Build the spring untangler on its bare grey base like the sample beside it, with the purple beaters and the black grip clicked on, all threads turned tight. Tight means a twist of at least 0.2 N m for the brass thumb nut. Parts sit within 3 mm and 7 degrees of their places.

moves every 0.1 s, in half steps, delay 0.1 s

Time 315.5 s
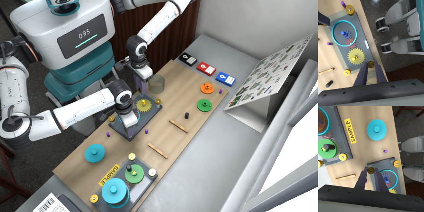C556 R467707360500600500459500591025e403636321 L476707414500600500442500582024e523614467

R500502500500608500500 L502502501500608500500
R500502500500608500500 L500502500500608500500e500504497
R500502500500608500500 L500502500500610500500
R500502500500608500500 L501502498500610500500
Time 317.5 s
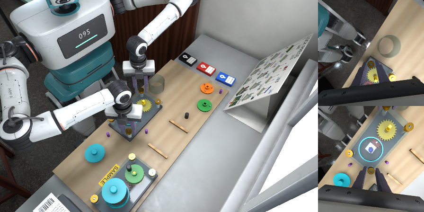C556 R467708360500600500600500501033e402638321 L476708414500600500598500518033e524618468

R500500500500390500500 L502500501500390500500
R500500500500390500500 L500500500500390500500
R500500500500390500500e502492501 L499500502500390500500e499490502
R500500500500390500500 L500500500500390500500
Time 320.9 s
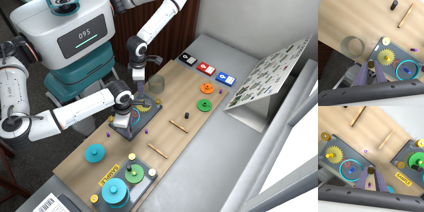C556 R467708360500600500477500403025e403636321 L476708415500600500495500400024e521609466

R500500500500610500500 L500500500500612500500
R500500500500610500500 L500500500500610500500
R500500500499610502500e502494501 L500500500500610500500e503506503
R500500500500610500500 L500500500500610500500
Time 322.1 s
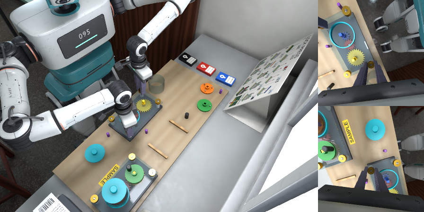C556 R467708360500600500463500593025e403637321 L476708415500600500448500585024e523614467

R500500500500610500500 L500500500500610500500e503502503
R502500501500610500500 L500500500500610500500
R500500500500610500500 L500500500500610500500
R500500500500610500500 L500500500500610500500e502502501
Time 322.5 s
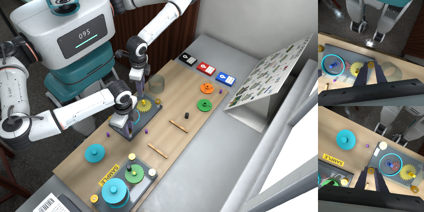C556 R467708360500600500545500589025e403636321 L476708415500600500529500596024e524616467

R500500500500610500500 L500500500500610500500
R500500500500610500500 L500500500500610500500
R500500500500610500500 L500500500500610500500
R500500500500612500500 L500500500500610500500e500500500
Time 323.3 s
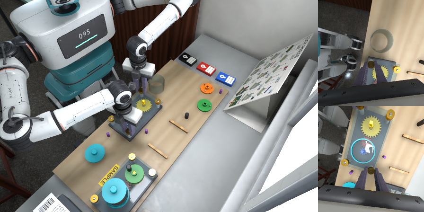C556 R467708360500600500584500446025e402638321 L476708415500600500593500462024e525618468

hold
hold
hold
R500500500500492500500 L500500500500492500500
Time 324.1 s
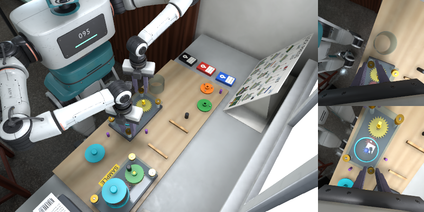C556 R467708360500600500598500480033e402638321 L476708415500600500600500497033e525618468

R500500500500390500500 L500500500500390500500
R500500500500390500500e500492500 L500500500500390500500e499490502
R500500500500390500500 L500500500500390500500
R500500500500390500500 L500498500500390500500
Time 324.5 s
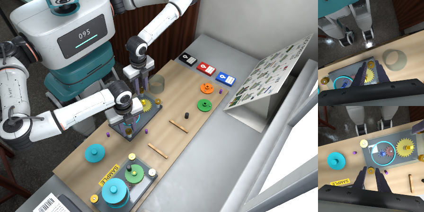C556 R467708360500600500580500560033e403637321 L477708415500600500569500573033e524616467

R500500500500390500500 L500500500500390500500
R500500500500390500500 L500500500500390500500e498492499
R500500500500390500500 L500500500500390500500
R500500500500390500500 L500500500500390500500
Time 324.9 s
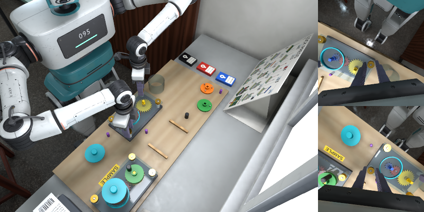C556 R467708360499600500508500600033e403637322 L477708415500600500491500600033e524616467

R500500500500390500500 L500500500500390500500e497492500
R500500500500390500500 L500500500498390499500
R498500499502390501500 L500500500498390499500
R500500500502390501500 L500500500499390502500e497490500
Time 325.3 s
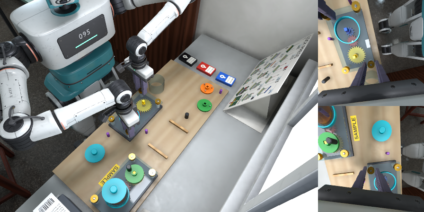C556 R467708360500600500431500572033e403637322 L476708415501600500420500559033e523614467

R500500500500390500500 L500500500499390502500
R500500500500390500500 L500500500500390500500
R500500500500390500500 L500500500500390500500e495492496
R500500500500390500500 L500500500500390500500
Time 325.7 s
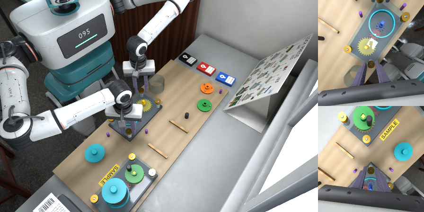C556 R467708360500600500400500496033e403637322 L476708415500600500402500479033e523613467

R500500500500390500500 L498500499500390500500
R500500500500390500500e500492500 L500500500500390500500e495490496
R500500500500390500500 L500500500500388500500
R500500500500390500500 L500500500500390500500
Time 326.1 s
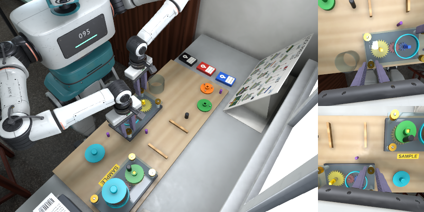C556 R467708360500600500436500423033e403636321 L477708414500600500451500413033e522611466

R500500500500390500500 L500500500500390500500e494488498
R501500498500398500480 L500500500500398500480
R500500500500436500500 L500498500500438500500
L500500500500478500500
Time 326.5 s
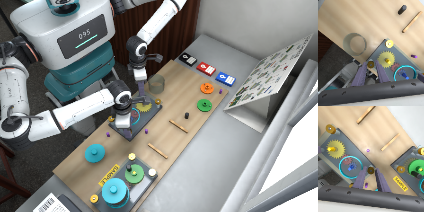C556 R467708360501600500508500400033e402636321 L476708414500600500525500403033e521608466

R500500500
R500500500500500500500
L500500500
hold
hold
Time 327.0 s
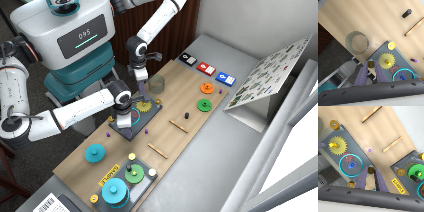C556 R467708360501600500512500401025e402636321 L476708415500600500530500404024e521608466

R500500500500548500500 L500500500500548500500
R500500500500594500500 L500500500500594500500
R500500500500608500500 L500500500500608500500e505506504
R500500500500610500500 L500500500500610500500
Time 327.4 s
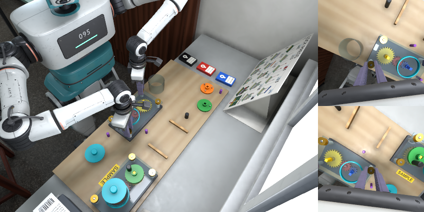C556 R467708360500600500467500405025e402637321 L476708415500600500484500401024e522610466

R500500500500610500500e504494501 L500500500500610500500
R500500500500610500500 L500500500500610500500
R500500500500610500500 L500500500500610500500e502504501
R500500500500610500500 L500500500500610500500
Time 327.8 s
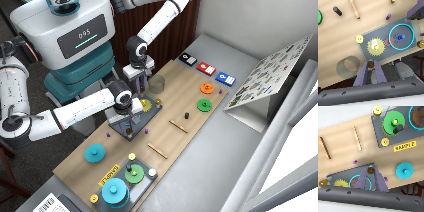C556 R467708360500600500408500462025e403636321 L476708415500600500416500446024e523612467

R500500500500610500500 L500500500500610500500
R500500500500610500500 L500500500500610500500
R500500500500610500500 L500500500500610500500e500506497
R500500500500610500500 L500500500500610500500
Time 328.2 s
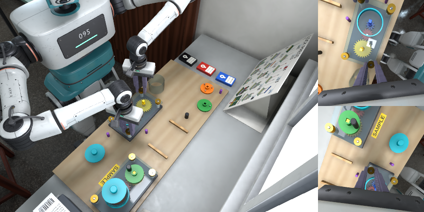C556 R467708360500600500410500544025e403637322 L476708415500600500404500527024e523614467

R500500500500610500500 L500500500500612500500
R500500500500612500500e500496500 L500500500500612500500e502502501
R500500500500612500500 L500500500500610500500
R500500500500610500500 L500500500500610500500
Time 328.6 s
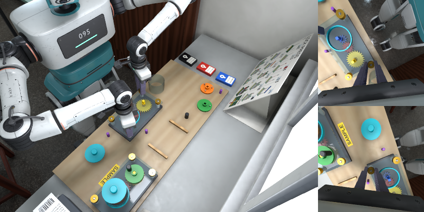C556 R467708360499600500474500596025e403637322 L476708415500600500457500590024e524615467

R500500500500610500500 L500500500500610500500e502502501
R500500500500610500500 L500500500498610499500
R500500500500610500500 L500500500498610499500
R500500500500610500500 L500500500500610500500
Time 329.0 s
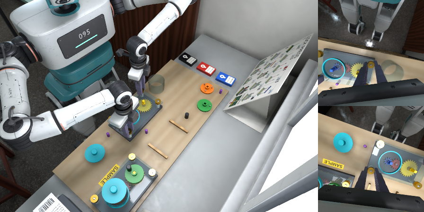C556 R467708360500600501554500584025e403637321 L476708415500600500539500592024e524616467

R500500500500610500500 L500500500500610500500e500502500
R500500500500610500500e500496500 L500500500500610500500
R500500500500610500500 L500500500500610500500
R500500500500610500500 L500500500500610500500
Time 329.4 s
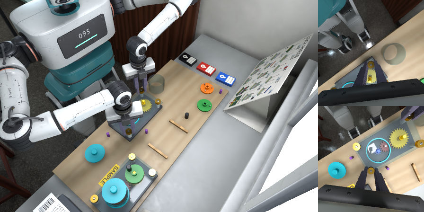C556 R467708360500600501599500515025e402638321 L476708415500600500595500532024e524617467

R500500500500610500500 L500500500500610500500
R500500500500602500510 L500500500500602500510e500500503
R500500500500564500508 L500500500500564500509
R500500500500522500500 L500500500500522500500
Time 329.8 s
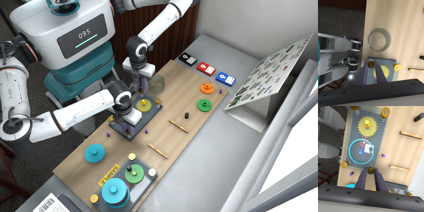C556 R467708360500600500581500442025e402638321 L476708415500600500590500457024e525618467

hold
L500500500500500500500
hold
R500500500500492500500 L500500500500492500500
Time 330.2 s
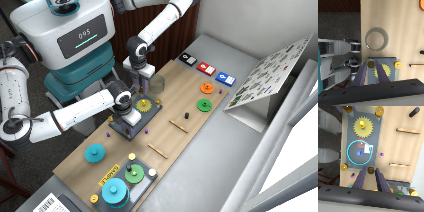C556 R467708360500600500579500439033e402639321 L476708415500600500588500453033e524618468

R500500500500454500500e500494500 L500500500500452500500
R500500500500412500500 L500500500500412500500
R500500500500394500500 L500500500500394500500
R499500502500390500500 L500500500500390500500e498496499
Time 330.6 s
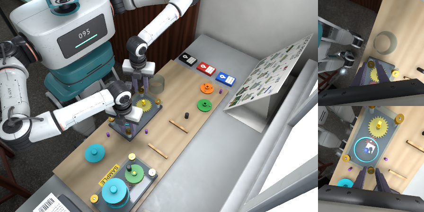C556 R467708360500600501598500480033e402638321 L476708415500600500600500497033e524618467

R500500500500390500500 L500500500500390500500
R500500500500390500500 L500500500500390500500
R500500500500390500500 L500500500500390500500e497492497
R500500500500390500500 L500500500500390500500
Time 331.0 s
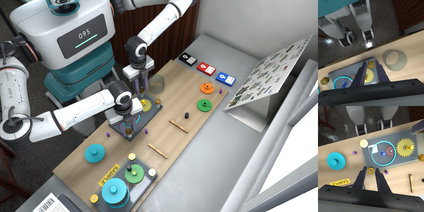C556 R467708360500600501580500560033e402638321 L476708415500600500569500573033e524617467

R500500500500390500500 L500500500500390500500
R500500500500390500500e502492501 L500500500499390502500e497496500
R500500500500390500500 L500500500499390502500
R500500500500390500500 L500500500500390500500
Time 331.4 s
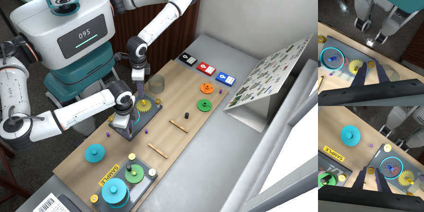C556 R467708360499600500509500600033e403637321 L477708414500600500491500600033e524616467

R500500500500390500500 L500500500500390500500e497490497
R500500500500390500500 L500500500500390500500
R500498500500388500500 L500500500500390500500
R502500501500388500500 L500500500500390500500e495494496
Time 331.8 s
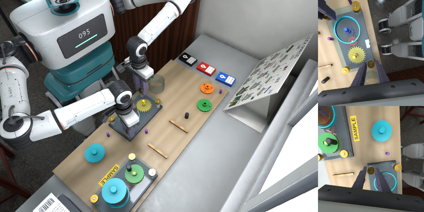C556 R467708360499600500431500572033e403637322 L477708415500600500420500559033e523614467

R501500498502390501500 L500500500500390500500
R500500500502390501500 L500500500500390500500
R500500500500390500500 L500500500500390500500e497488500
R500500500500390500500 L500500500500390500500
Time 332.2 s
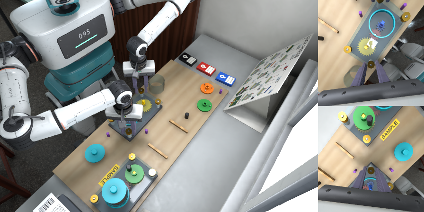C556 R467708360499600500400499496033e403637322 L476708415500600500402500479033e523613467

R500500500500390500500 L500498500500390500500
R500500500500390500500 L500500500500390500500
R500500500500390500500e498492499 L500500500500390500500e495488496
R500500500500390500500 L500500500500390500500
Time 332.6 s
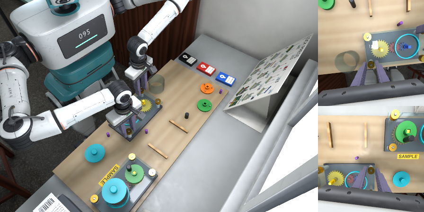C556 R467708360500600500437500423033e403637321 L476708415499600500451500413033e523612467

R500500500500390500500 L500500500500390500500
R500500500500398500480 L500500500500398500480
R500500500500438500500 L500500500501436498500e495488496
R500500500500480500500 L500500500501478498500
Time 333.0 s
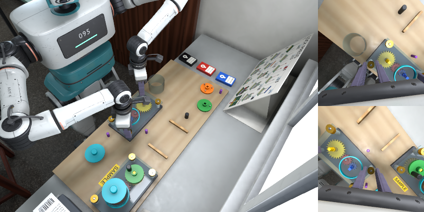C556 R467708360501600500509500400033e402636321 L477708415500600500525500403029e522610466

hold
R500500500500500500500 L500500500500500500500
hold
R500500500500508500500 L500500500500508500500
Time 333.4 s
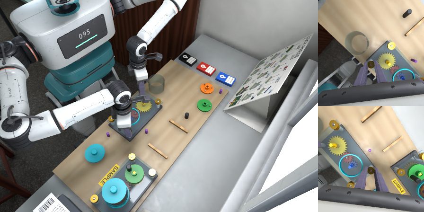C556 R467708360501600500512500401025e402636321 L477708415500600500530500405024e521609466

R500500500500548500500 L500500500500548500500
R500500500500590500500 L500500500500590500500
R500500500500606500500 L500500500500606500500
R500500500500610500500e502494501 L500500500500610500500e503506503
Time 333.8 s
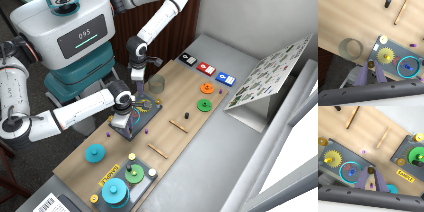C556 R467708360500600500467500406025e402637321 L477708415500600500484500401024e522610466

R500500500500612500500 L500500500500610500500
R500500500500612500500 L500500500500610500500
R500500500500612500500 L500500500500610500500e502504501
R500500500500610500500 L500500500500610500500
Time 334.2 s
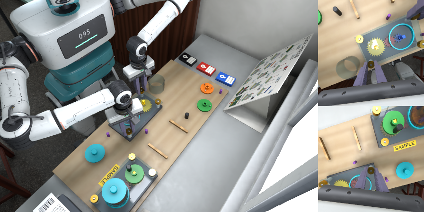C556 R467708360500600500407500463025e403636321 L476708414500600500416500446024e523612467

R500500500500610500500 L500500500500610500500
R500498500500612500500 L500500500500612500500e501508498
R500498500500612500500 L500500500500612500500
R500498500500612500500 L500500500500610500500
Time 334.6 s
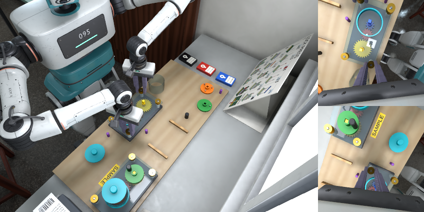C556 R467708360500600500411500546025e403637322 L476708414500600500404500528024e523613467

R500498500500612500500 L500500500500610500500e502504501
R500498500500610500500e498496499 L500500500500610500500
R500498500500610500500 L500500500500610500500
R500498500500612500500 L500500500500612500500
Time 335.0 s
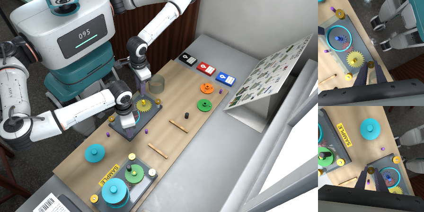C556 R467708360499600500476500597025e403637322 L476708415500600500457500590024e524615467

R500498500500612500500 L500500500500612500500e502500501
R500498500500612500500 L500500500500610500500
R500498500500612500500 L500500500500610500500
R500498500500610500500 L500500500500610500500
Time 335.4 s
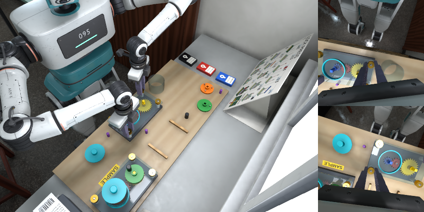C556 R467709360500600501558500582025e403638321 L476708415500600500540500592024e524616467

R499498502500610500500e500494500 L500500500500612500500e502502501
R499498502500614500500 L500500500500614500500
R500498500500616500500 L500500500500616500500
R501498498500608500500 L500500500500608500500e502502501
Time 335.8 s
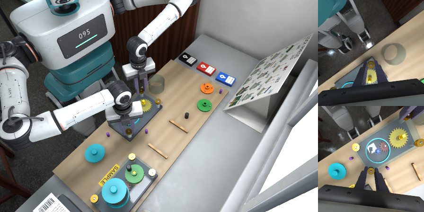C556 R467708361500600501599500513026e402637321 L476708415500600500595500533027e524617467

R500500500500568500500 L500500500500566500500
R500500500500526500500 L500500500500524500500
hold
hold
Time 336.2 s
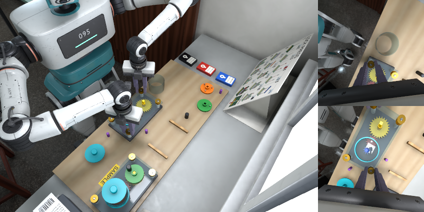C556 R467708360500600500596500472024e402638321 L476708414500600500600500494025e524618467

R500500500500542500500 L502500501500504500511
R500500500500578500500
R500500500500558500500
hold
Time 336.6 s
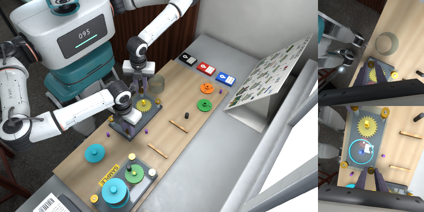C556 R467708360501600500582500442026e402638321 L477708414500600500600500493031e524618468

hold
R500500500500504500500
hold
L498496499
L498484499
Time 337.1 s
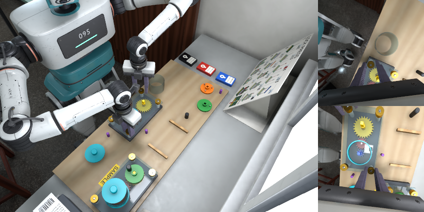C556 R467708360501600500579500439025e402638321 L477708415500600500600500492036e525618468

L503470500500498500500
L520462499500490500500
L541462496500482500500
L562472490500472500500
